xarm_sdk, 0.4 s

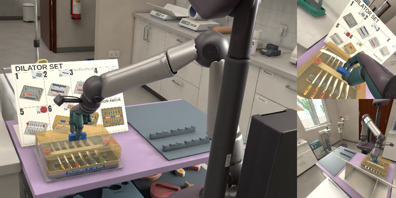R 457 321 96, 2 1 -100, 100 -3 2, 10, tips 15 33 124, 23 59 126, 5 59 126, -10 43 56, -22 41 51. Base. Camera -610 689 679, 80 -48 -36, -48 -87 8
arm.set_servo_cartesian([456.9, 320.9, 96.5, 178.9, -0.9, 88.2])
arm.set_gripper_position(90)
arm.move_thumb(14.8, 33.4, 124.0)
arm.move_index(23.0, 58.6, 125.9)
arm.move_middle(5.4, 58.6, 125.6)
arm.move_ring(-10.1, 43.1, 55.6)
arm.move_little(-21.8, 41.4, 50.8)
base.move(0.0, 0.0, 0.0)

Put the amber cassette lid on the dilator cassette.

arm.set_servo_cartesian([457.1, 320.9, 82.9, 178.9, -0.9, 88.1])
arm.set_gripper_position(0)
arm.move_thumb(18.6, 60.6, 112.9)
arm.move_index(20.3, 42.4, 119.7)
arm.move_middle(5.2, 46.7, 119.9)
arm.move_ring(-10.2, 43.4, 55.4)
arm.move_little(-21.4, 41.4, 50.8)
